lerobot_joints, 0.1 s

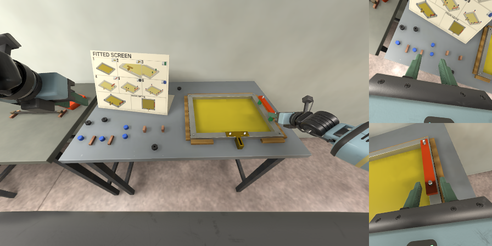R joints 67 69 -60 93 -138 30 41, 624 -470 73, 82 2 -57, 2 -100 0, 42. L joints 105 68 -57 134 -107 101 68, 444 318 293, 58 10 -81, 16 -99 -1, 40. Torso joints 453. Base. Head 0 48. Camera 164 0 517, 67 0 -74, 0 -100 0
{"right_j1.pos": 67.3, "right_j2.pos": 69.2, "right_j3.pos": -59.5, "right_j4.pos": 92.7, "right_j5.pos": -138.2, "right_j6.pos": 30.5, "right_j7.pos": 40.9, "right_grip.pos": 38, "left_j1.pos": 105.5, "left_j2.pos": 68.2, "left_j3.pos": -57.3, "left_j4.pos": 134.2, "left_j5.pos": -107.0, "left_j6.pos": 100.6, "left_j7.pos": 68.2, "left_grip.pos": 37, "t1.pos": 453.2, "forward.pos": 0.0, "left.pos": 0.0, "turn_left.pos": 0.0, "pan.pos": 0.1, "tilt.pos": 48.0}

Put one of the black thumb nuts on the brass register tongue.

{"right_j1.pos": 67.3, "right_j2.pos": 69.2, "right_j3.pos": -59.5, "right_j4.pos": 92.7, "right_j5.pos": -138.1, "right_j6.pos": 30.5, "right_j7.pos": 40.8, "right_grip.pos": 39, "left_j1.pos": 105.5, "left_j2.pos": 68.1, "left_j3.pos": -57.3, "left_j4.pos": 134.2, "left_j5.pos": -107.0, "left_j6.pos": 100.6, "left_j7.pos": 68.2, "left_grip.pos": 37, "t1.pos": 453.2, "forward.pos": 0.1, "left.pos": -0.1, "turn_left.pos": 0.0, "pan.pos": 0.2, "tilt.pos": 48.1}
